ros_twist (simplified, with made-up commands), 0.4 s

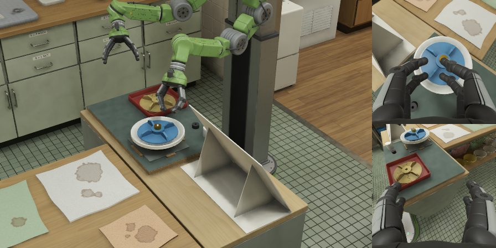R 516 -147 155, 36 73 -59, 88 -47 -5, 126, tips 18 -74 147, 18 74 147, -18 74 147, -18 -74 147. L 579 353 165, 51 38 -77, 60 -80 0, 23, tips 18 20 147, 18 -20 146, -18 -20 147, -18 20 147. Base. Camera 1586 1968 1353, -47 -69 -55, -83 56 0

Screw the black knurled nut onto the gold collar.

right_twist: {linear: {x: 0.000, y: 0.000, z: 0.000}, angular: {x: 0.00, y: 0.00, z: 0.00}}
right_gripper: {position: 0.126}
right_thumb: {thumb_x: 0.000, thumb_y: 0.000, thumb_z: 0.000}
right_index: {index_x: 0.000, index_y: 0.000, index_z: 0.000}
right_middle: {middle_x: 0.000, middle_y: 0.000, middle_z: 0.000}
right_ring: {ring_x: 0.000, ring_y: 0.000, ring_z: 0.000}
left_twist: {linear: {x: -0.186, y: -0.019, z: -0.053}, angular: {x: -0.43, y: 0.72, z: -0.40}}
left_gripper: {position: 0.024}
left_thumb: {thumb_x: 0.000, thumb_y: 0.000, thumb_z: 0.000}
left_index: {index_x: 0.000, index_y: 0.000, index_z: 0.000}
left_middle: {middle_x: 0.000, middle_y: 0.000, middle_z: 0.000}
left_ring: {ring_x: 0.000, ring_y: 0.000, ring_z: 0.000}
cmd_vel: {linear: {x: 0.000, y: 0.000}, angular: {z: 0.000}}
